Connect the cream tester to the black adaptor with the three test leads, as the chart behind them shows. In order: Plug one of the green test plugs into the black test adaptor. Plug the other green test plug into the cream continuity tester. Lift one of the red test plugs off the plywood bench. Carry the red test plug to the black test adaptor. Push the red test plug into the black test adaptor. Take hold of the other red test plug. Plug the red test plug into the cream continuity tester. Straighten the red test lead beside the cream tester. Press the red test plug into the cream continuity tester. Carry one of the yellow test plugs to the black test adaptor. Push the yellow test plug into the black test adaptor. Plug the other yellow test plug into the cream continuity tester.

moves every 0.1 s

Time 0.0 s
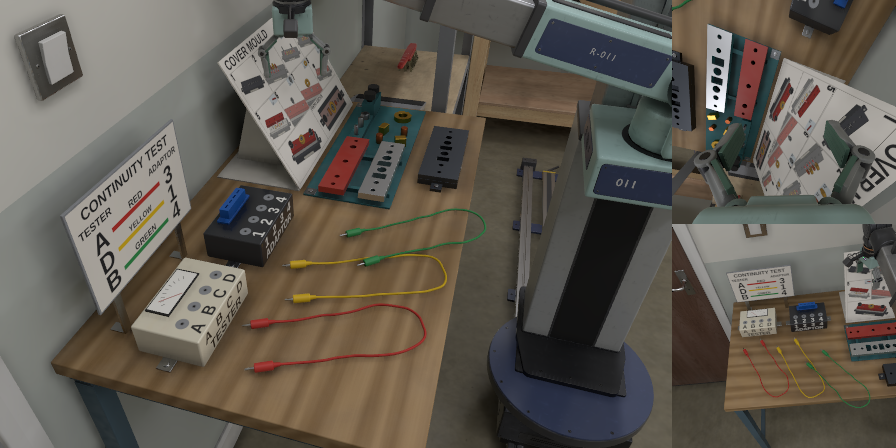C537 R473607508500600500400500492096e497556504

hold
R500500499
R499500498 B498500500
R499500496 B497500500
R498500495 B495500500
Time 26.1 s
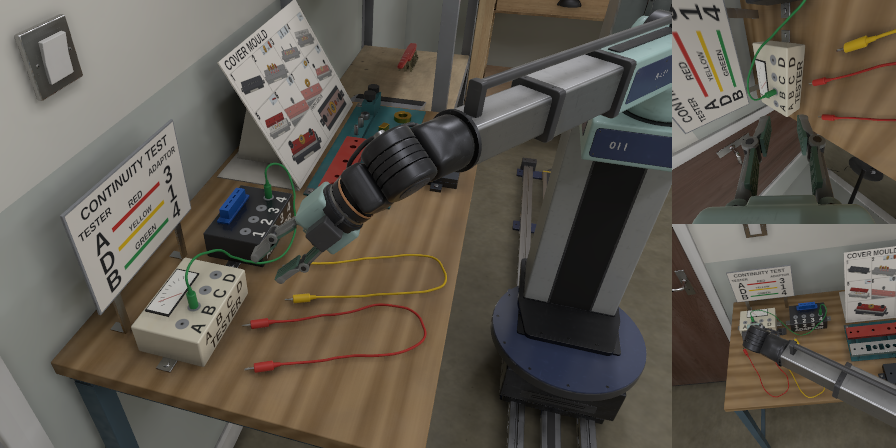C537 R473627393429570501568569475034e533588409

R508510508459532499500
R506512508459533498500
R504514508459533497500
R501517508460532496500
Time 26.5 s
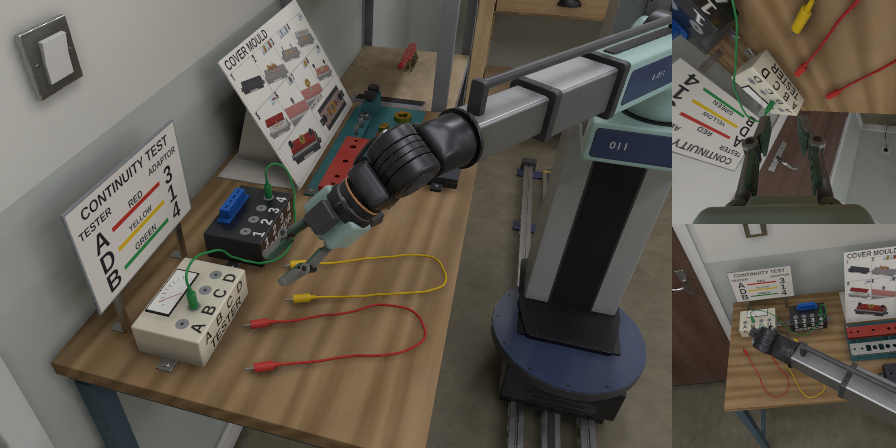C537 R475631396430571494548541423034e535591415

R498521507463529496500
R495525505470523496500
R492527504478517497500
R491524502488510498500
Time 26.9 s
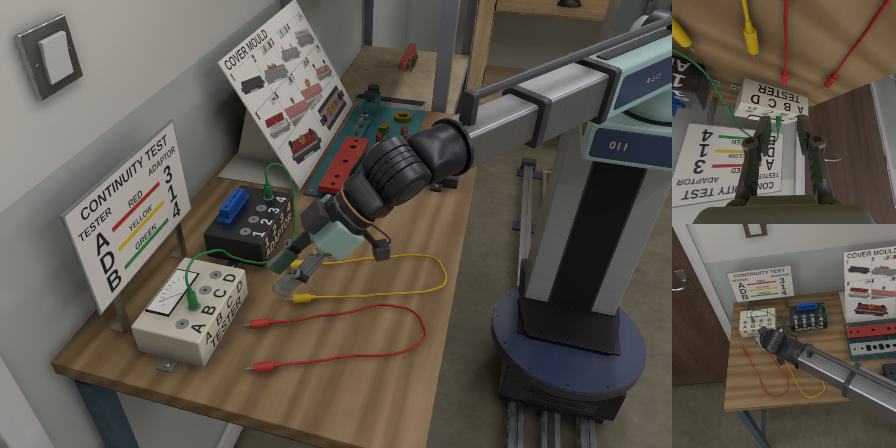C537 R474639398430571487523505403034e533598420

R492518501495504499500
R495510500
hold
hold
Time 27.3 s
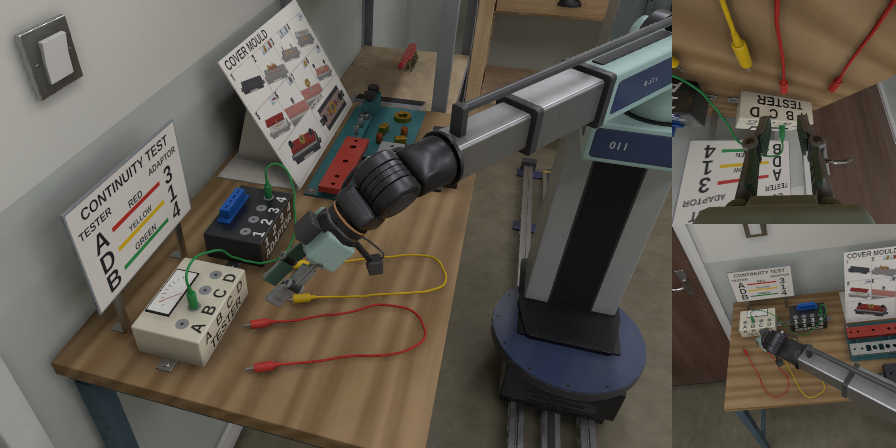C537 R472643398431571487519500402034e531602421

R500500500500500500500
hold
R500501500
R498507499
R496514498
R492524498
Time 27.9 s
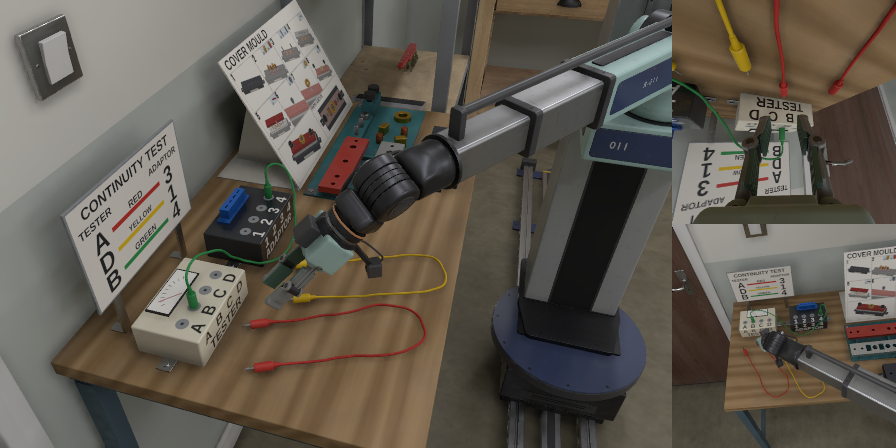C537 R471645398431571487519500402034e531604420

R489530498
R488531498
R490527498
R493519498
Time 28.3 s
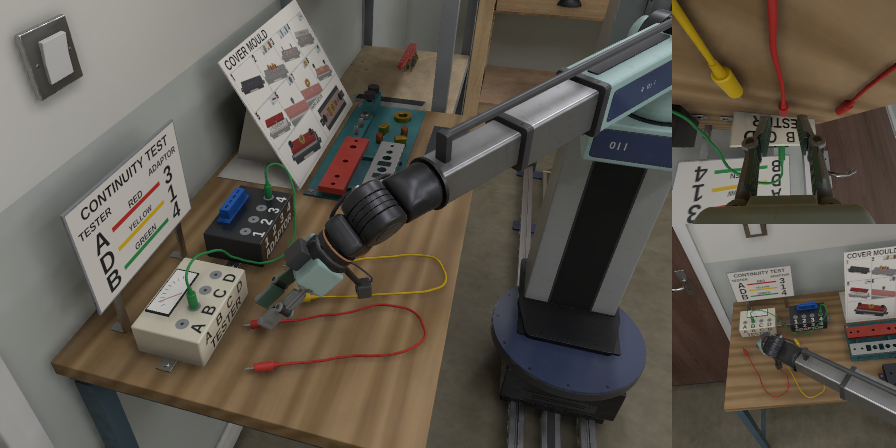C537 R467656397430571487519500402034e527613419

R496512499
R498506500
R499502500
hold
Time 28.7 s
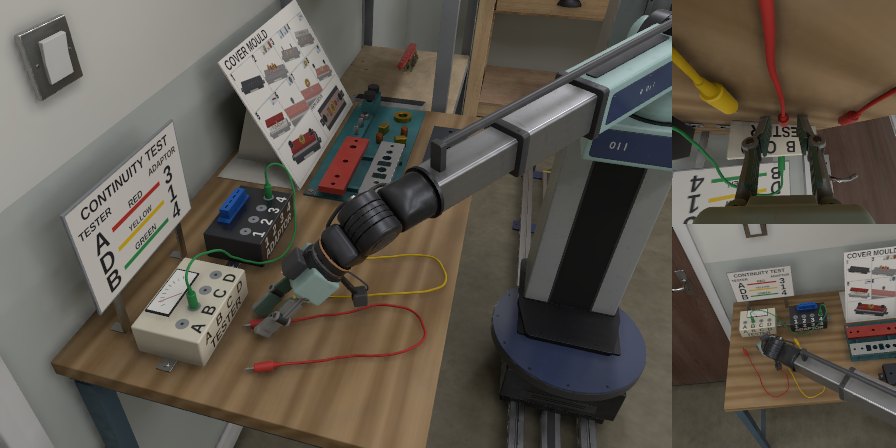C537 R466659397430571487519500402034e526616419

R500500500500501500466
hold
R500500500
hold
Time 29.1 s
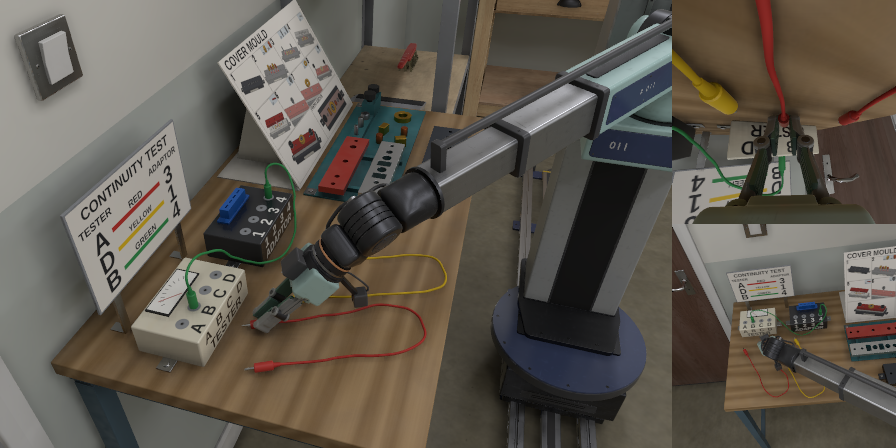C537 R466659397430571487518500402013e526616419

hold
hold
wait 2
R501494501
R503486501501499500500
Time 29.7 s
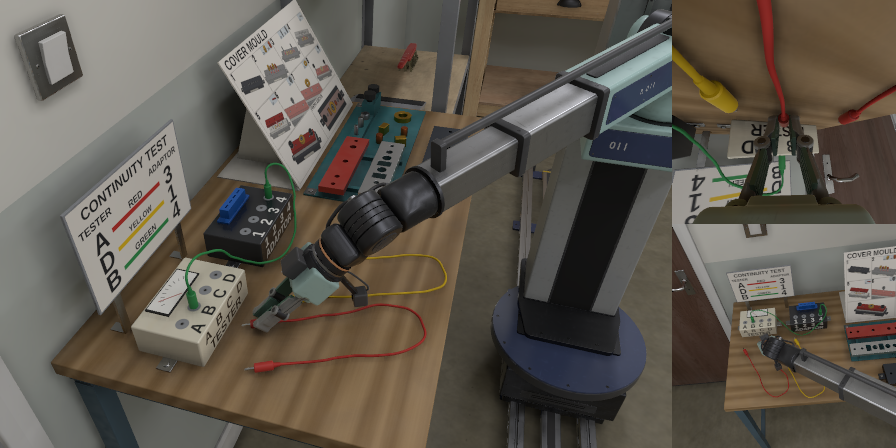C537 R466658397430571487518500402012e526616419

R505471504505496500500
R507460506511491501500
R507456511521482503500
R506457515531474504500
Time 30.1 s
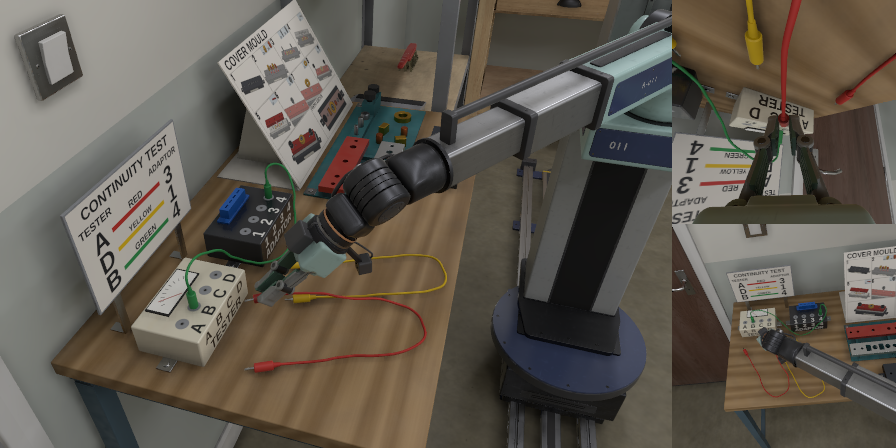C537 R468645399431571489532517407012e528605420

R505462519538470504500
R504466522541468503500
R503469525541467502500
R503472529542466501500
